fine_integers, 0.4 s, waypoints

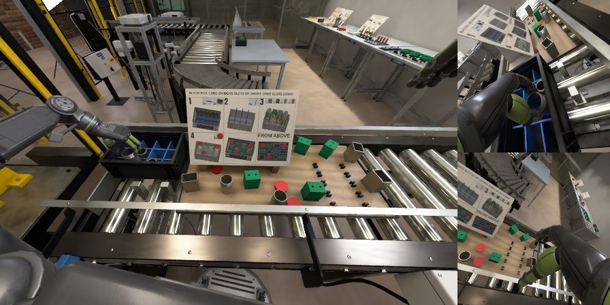R 403 -292 437, 0 0 -100, 100 0 0, 96, tips 15 -12 123, 21 106 124, 4 106 125, -13 107 122, -28 104 102. L 437 480 115, 1 0 -100, -33 94 -1, 39, tips 14 -19 124, 24 -73 125, 6 -74 126, -10 -42 56, -22 -42 51. Base. Head 10 47. Camera 101 15 558, 67 12 -73, 17 -98 0
40338,-29211,43661,-22219,-22199,16,9600,1497,-1204,12306,2110,10564,12424,396,10633,12532,-1254,10668,12163,-2814,10436,10223,43708,47986,11526,-5279,30882,-75,3928,1437,-1913,12444,2357,-7291,12546,623,-7390,12559,-984,-4250,5592,-2205,-4213,5083,0,0,0,1753,8186

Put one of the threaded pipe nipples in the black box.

40332,-29208,43664,-22222,-22201,16,9600,1492,-1200,12307,2112,10562,12425,393,10631,12533,-1256,10666,12164,-2815,10434,10224,43914,47946,7219,-5289,30844,-87,2467,1688,-5017,11537,2185,-5750,12199,585,-5722,12021,-993,-4265,5582,-2172,-4221,5088,-1,18,2,1751,8186
